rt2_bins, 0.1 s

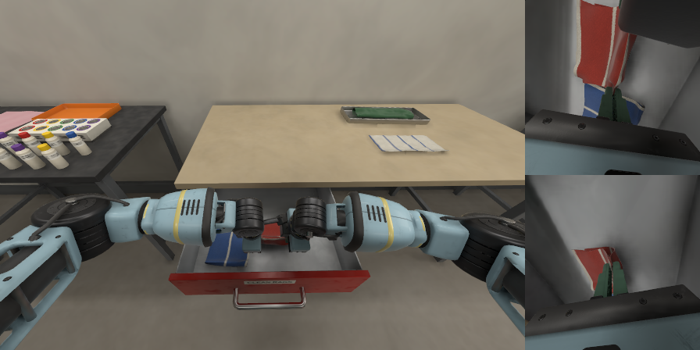R 483 -87 748, 25 11 -96, -97 -1 -25, 5. L 482 24 746, 24 -4 -97, -97 0 -24, 3. Base. Head 0 43. Camera 206 0 1290, 73 0 -68, 0 -100 0

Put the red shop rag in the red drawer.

0 120 127 123 128 134 128 239 121 128 123 128 135 128 255 128 128 128 128 128
